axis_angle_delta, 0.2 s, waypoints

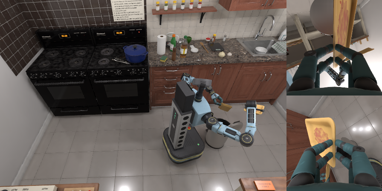R 508 -225 832, 57 12 -82, -59 -63 -50, 2, tips 18 -10 130, 19 8 130, -19 8 130, -19 -10 131. L 425 64 673, 18 -93 -31, 93 7 35, 0, tips 19 8 130, 19 -7 130, -19 -7 129, -19 7 130. Base. Camera -685 -888 2035, 16 70 -70, 96 -27 -4

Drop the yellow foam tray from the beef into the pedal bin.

right position: 0.0 0.0 0.0; gripper: 0.0; thumb: 0.1 1.8 -0.9; index: -0.1 -2.6 -1.6; middle: -0.1 -2.7 -1.7; ring: -0.1 3.1 -2.1
left position: 0.5 -2.1 -7.7; rotation: -0.69 0.48 0.54 15.7; gripper: 0.0; thumb: 0.0 -1.8 -1.0; index: -0.1 2.5 -1.5; middle: 0.0 2.3 -1.3; ring: -0.1 -2.8 -1.9
base: 0.0 0.0 0.0
